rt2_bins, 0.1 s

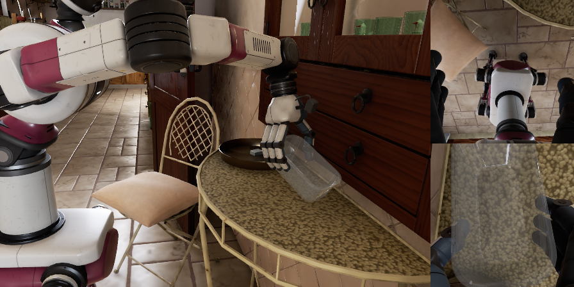R 762 -230 862, 18 -21 -96, -88 -46 -6, 72, tips 0 -46 145, 23 44 147, 0 43 147, -23 43 147. L 504 87 1035, 0 0 -100, 0 -100 0, 126, tips 0 76 145, 23 -74 147, 0 -74 147, -23 -74 147. Camera 529 -931 1121, 7 95 -30, 100 -7 2

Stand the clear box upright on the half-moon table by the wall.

0 132 122 122 115 123 130 139 128 128 128 128 128 128 128 128 128 128 128 128 128 128 128 128 128 128 0 128 128 128 128 128 128 128 128 128 128 128 128
